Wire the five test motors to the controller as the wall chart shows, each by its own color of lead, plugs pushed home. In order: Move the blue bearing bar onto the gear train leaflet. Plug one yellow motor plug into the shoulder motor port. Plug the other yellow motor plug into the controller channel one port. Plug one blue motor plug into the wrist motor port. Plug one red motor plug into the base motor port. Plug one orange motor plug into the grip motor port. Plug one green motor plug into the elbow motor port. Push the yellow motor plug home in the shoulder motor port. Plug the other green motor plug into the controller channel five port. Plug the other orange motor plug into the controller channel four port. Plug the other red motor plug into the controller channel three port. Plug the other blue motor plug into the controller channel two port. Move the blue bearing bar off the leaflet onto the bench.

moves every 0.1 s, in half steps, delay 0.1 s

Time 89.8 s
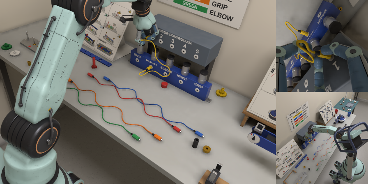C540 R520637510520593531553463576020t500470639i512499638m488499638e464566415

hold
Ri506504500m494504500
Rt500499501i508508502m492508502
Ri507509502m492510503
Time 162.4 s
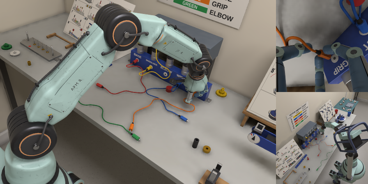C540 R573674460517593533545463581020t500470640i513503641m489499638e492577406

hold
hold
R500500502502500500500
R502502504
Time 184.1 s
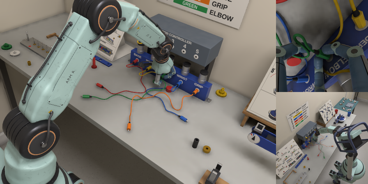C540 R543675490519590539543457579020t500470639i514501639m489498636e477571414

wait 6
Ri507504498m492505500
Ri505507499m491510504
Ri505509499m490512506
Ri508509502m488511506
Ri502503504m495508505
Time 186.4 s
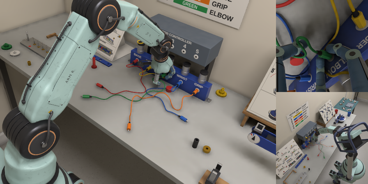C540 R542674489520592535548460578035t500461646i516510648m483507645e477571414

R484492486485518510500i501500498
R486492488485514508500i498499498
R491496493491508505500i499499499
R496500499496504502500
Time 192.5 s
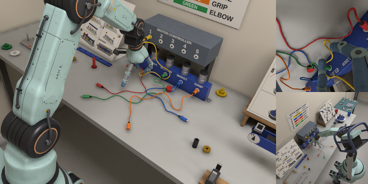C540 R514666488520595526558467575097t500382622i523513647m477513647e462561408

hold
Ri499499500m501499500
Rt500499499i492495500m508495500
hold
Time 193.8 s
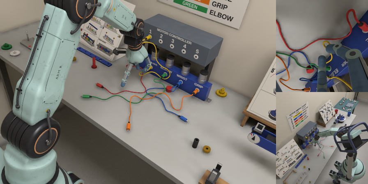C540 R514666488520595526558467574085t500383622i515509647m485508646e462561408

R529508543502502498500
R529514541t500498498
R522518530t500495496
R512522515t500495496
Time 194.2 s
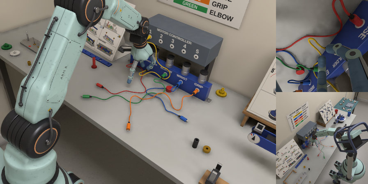C540 R520668497521594526559467574083t500386625i515509647m485508646e466566415

R505524505t500498498
R502524502502500498500t500500499
R500514502
Rt500499499
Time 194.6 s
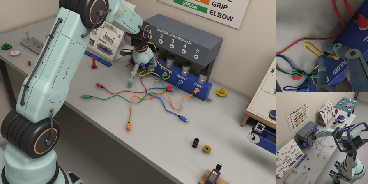C540 R522673498521594527559466574084t500384624i515509647m485508646e468569418

hold
hold
hold
R502500500t500501501
R502500500500502502500
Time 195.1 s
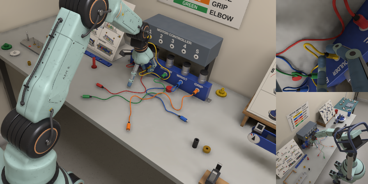C540 R522673499522594527558465574085t500382622i515509647m485508646e468569418

hold
R502502500502500500500t500499499
hold
hold
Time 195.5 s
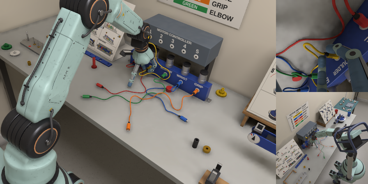C540 R522673498521594528559465573085t500383622i515509647m485508646e469569418

Rt500501501
Rt500501501
hold
Rt500499499i492495500m507496500
Rt500499499
Rm506496500
Rt500501500i493496498m504498499
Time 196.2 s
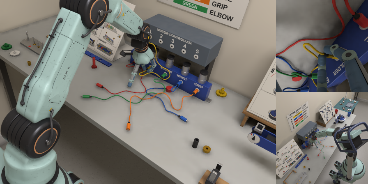C540 R522673498521594528559465573078t500382622i510506648m490506647e469569418

R500500500t500501501i491495497m507497499
Rt500499499i488495495m509496497
Ri487495494m512495496
Ri487496492m514496493
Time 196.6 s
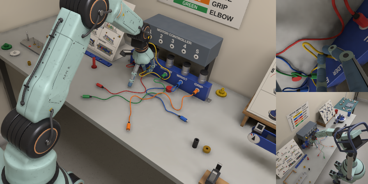C540 R522673499521594528559465573075t500383622i509504648m491504648e469569418

Ri488497493m515496492
Rt500501501i488499494m514498493
hold
hold
R502500504
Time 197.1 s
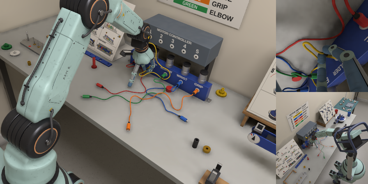C540 R522673499521594528559465573075t500383622i509504648m492504648e469569418

R505500507
R510500513
R514500518
R517500522
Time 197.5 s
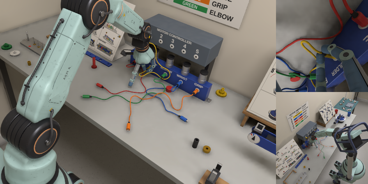C540 R523674500521594527559466573074t500383623i510500647m492500647e469570419

R517500522
R514500516t500499499i496510500m501511501
R509498511i497514502m499516503
R498498498i500515503m496518504
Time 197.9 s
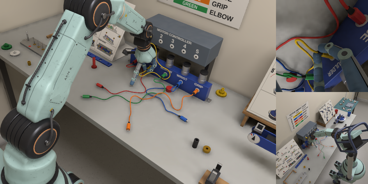C540 R524674502521594527559466573077t500382622i510494645m491494645e471572421

R490498487i502517504m494519505
R493498491i502517504m495519505
R498498498i499515503m500516503
hold
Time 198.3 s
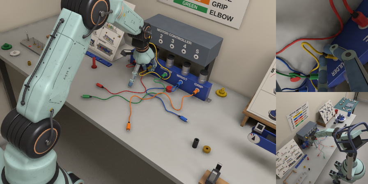C540 R523674500521594527559465573084t500382622i511506648m486514650e469570419

Ri493496497m509482494
R504498503i502501499m496486497
Ri507504500m487491499
Ri506507500m488496499
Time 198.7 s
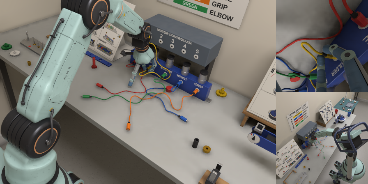C540 R523674500521594527559465573081t500382622i511504647m485504648e469570419

Ri505510500m495505499
Ri505511500m503506498
Ri501502501m505507499
Ri500497500
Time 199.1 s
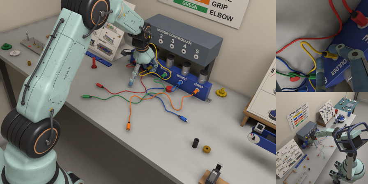C540 R523673500521594528559465573093t500382622i518516648m479508647e469570419

Ri499495499
Ri500497499m501500500
Ri501498499
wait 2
R490484487498500502500
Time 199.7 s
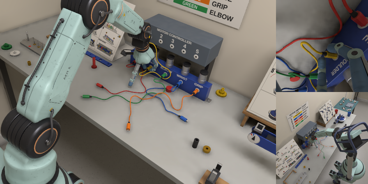C540 R523673500521594528559465573090t500382622i518510647m482510647e469570419

R478466472496500502500
R462452452493496505500
R450448438491490507500
R443452430489478507500
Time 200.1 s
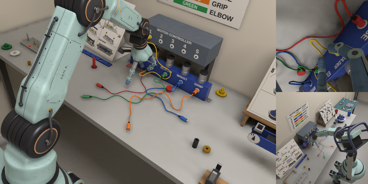C540 R518667494519595525559468574091t500382622i518510647m482510647e465565413

R439460431489466507500
R448476450491456505500
R458490469492448503500
R465498478494446501500
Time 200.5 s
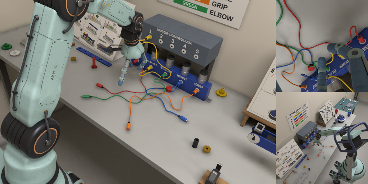C540 R506658480510597523540475588090t500382622i518510647m482510647e458557401

R465500478496444500500
R465500478496444502500
R465500480496446502500
R465498480498446500500
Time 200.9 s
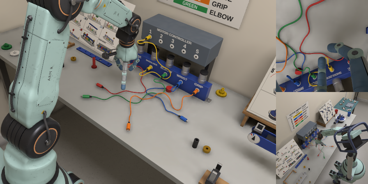C540 R498658475500598522501478598090t500382622i518510647m482510647e455555397

R465498480498446500500
R465498480496444500500
R465500480496446500500
R465500480498446500500
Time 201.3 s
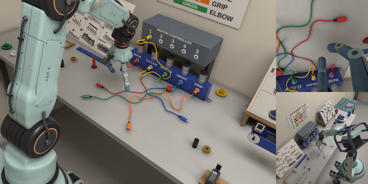C540 R490657471492598519461480590090t500382622i518510647m482510647e454554394

R465500480498446498500
R465500480498446498500
R465498480498446500500
R465498480498446500500
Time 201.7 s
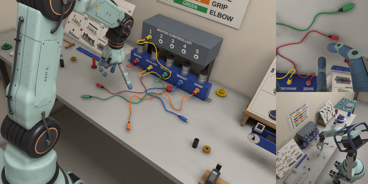C540 R482658466487598513428481567090t500382622i518510647m482510647e452553392

R465500480498446498500
R461508481498446498500
R459518481498446498500
R455534479500452500500
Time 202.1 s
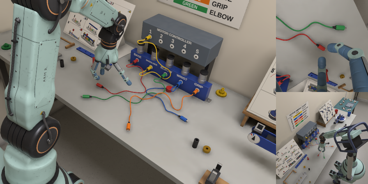C540 R474658462484599506407483532090t500382622i518510647m482510647e450552390

R453548480500458500500
R458548483500468500500
R469536490500478500500
R485520494
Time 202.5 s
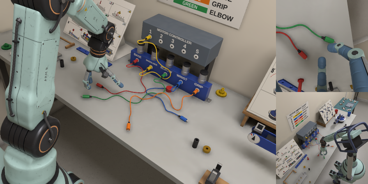C540 R463668457484599500401484499090t500382622i518510647m482510647e450552392

R496506499500498502500
R500500500
hold
Rt500506507i505503500m495503500
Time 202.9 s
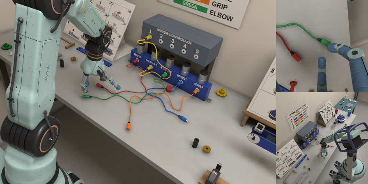C540 R462669456483599500402483496090t500382622i518510647m482510647e450552392

Rt500500501
hold
Rt500499498
Rt500499499
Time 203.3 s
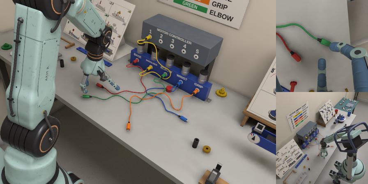C540 R462669456483599500402483496096t500384624i522513647m477513647e450552392

Rt500498498
Rt500498498
Rt500501500
Rt500501501
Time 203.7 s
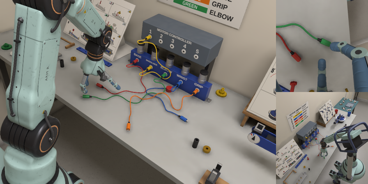C540 R462669456483599500402483496098t500382622i523513647m477513647e450552392

Rt500499499
hold
Rt500499499
hold
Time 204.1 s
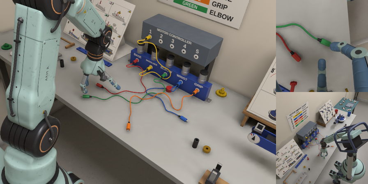C540 R462669456483599500402483496098t500382622i523513647m477513647e450552392

R500502500
R500516500
R502530498
R502534498500498498500
R502530498
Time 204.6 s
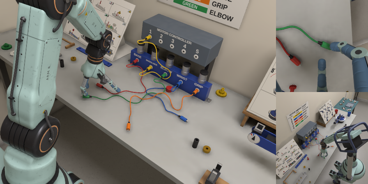C540 R462674456483599499402483496098t500382622i523513647m477513647e451553394

R500528498
R502524498
R500514500
R500504500
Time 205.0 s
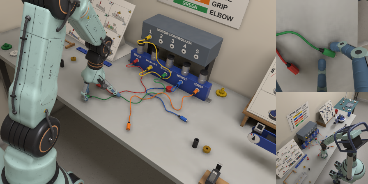C540 R463680456484599499401484496098t500382622i523513647m477513647e453555398

hold
hold
Ri492495500m508495500
Ri493496501m507496501
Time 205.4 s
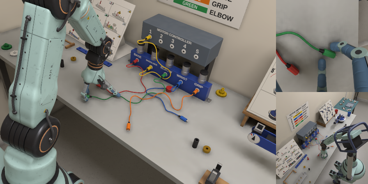C540 R463680456484599499401484496098t500382622i523513647m477513647e453555398

Ri493496501m507496501
Ri491495500m508495500
Ri492495499m508495499
hold
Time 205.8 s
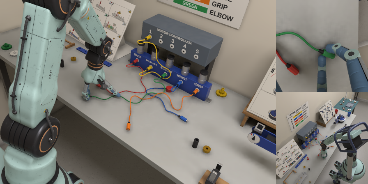C540 R463680456484599499401484496084t500382622i514508648m486508648e453555398

Ri491496497m510496497
Ri486495495m514496495
Ri484495493m516496494
Ri482496491m518497492
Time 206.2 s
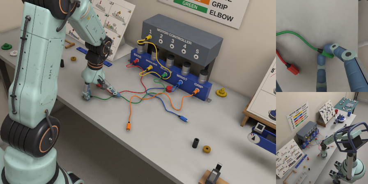C540 R463679456484599499401484496081t500382622i513505649m487505649e453555398

Ri481498491m519498491
Ri480499491m520499491
R500498500t500520517i488496486m512495486
R504482501t500548525i488495484m512495484
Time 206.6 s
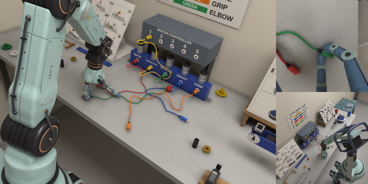C540 R463679456484599499401484496080t500383623i512505648m488505648e453555398

R508464501t500543520
R512446499t500530507
R512436501t500523501
R512436501t500521500m512499493
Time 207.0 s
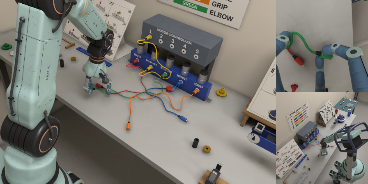C540 R464670456484599500401484496047t500431646i513502640m488501639e451553394

R512440501t500518500i488499493
R512450501t500513500
R508462501t500512496m511499494
R506474499t500512492i489499494
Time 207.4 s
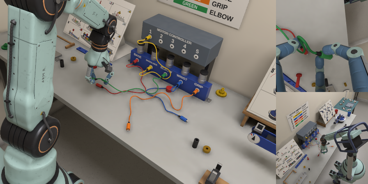C540 R467658456484599500401484496033t500453646i513502639m488501639e448551387

R504482500t500512489
Rt500513490
R500498500t500510494
hold
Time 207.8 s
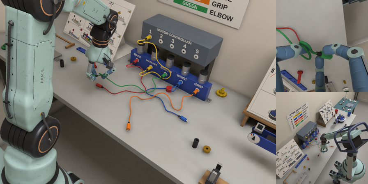C540 R468655456484599499401484495022t500468635i513503639m488501639e448551385

Rt500504499m511500494
Rt500502502
Rt500499505
Rt500499504
